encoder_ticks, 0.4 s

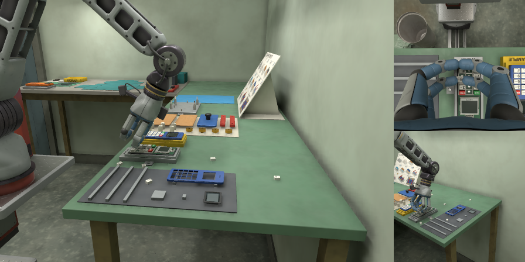R joints -5 22 111 2 75 -87, 697 42 874, -47 -1 -88, -2 100 0, 0, tips 18 -7 130, 18 7 129, -18 13 131, -18 -11 132. Torso joints 263. Base. Camera 964 -663 1141, -11 95 -31, 99 12 0
1990,2298,3309,2069,2904,1062,0,18,-7,130,18,7,129,-18,13,131,-18,-11,132,263,0,0,2048

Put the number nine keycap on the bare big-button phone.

1991,2300,3311,2075,2900,1069,0,18,-6,129,18,5,129,-18,8,129,-18,-5,129,263,0,0,2048
